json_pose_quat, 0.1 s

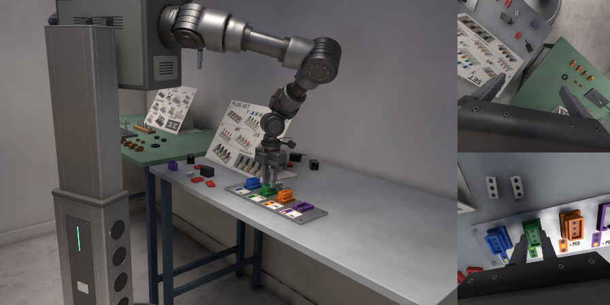R 276 -439 50, 0 0 -100, -40 -92 0, 25. L 524 61 424, 0 0 -100, 0 100 0, 110. Base. Camera -931 -902 503, 86 44 -26, 46 -89 2
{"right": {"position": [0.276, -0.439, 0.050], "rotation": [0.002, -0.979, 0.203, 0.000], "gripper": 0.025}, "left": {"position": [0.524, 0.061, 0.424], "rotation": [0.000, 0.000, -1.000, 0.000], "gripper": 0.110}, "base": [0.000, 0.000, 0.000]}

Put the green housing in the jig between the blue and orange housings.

{"right": {"position": [0.276, -0.439, 0.049], "rotation": [0.000, -0.979, 0.203, -0.004], "gripper": 0.000}}
